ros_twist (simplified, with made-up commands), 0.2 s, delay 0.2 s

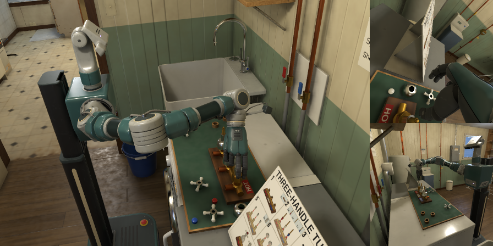R 539 -391 191, -1 -1 -100, -22 -98 1, 69, tips 15 5 124, 24 89 125, 6 89 125, -10 40 66, -22 40 59. Base. Camera 296 -1163 903, 8 83 -55, 99 -13 -6

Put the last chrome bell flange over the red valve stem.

twist: {linear: {x: -0.004, y: -0.053, z: -0.116}, angular: {x: -0.01, y: 0.01, z: -0.71}}
gripper: {position: 0.069}
thumb: {thumb_x: 0.000, thumb_y: 0.000, thumb_z: 0.000}
index: {index_x: 0.000, index_y: 0.000, index_z: 0.000}
middle: {middle_x: 0.000, middle_y: 0.000, middle_z: 0.000}
ring: {ring_x: 0.000, ring_y: 0.000, ring_z: 0.000}
little: {little_x: 0.000, little_y: 0.000, little_z: 0.000}
cmd_vel: {linear: {x: 0.000, y: 0.000}, angular: {z: 0.00}}
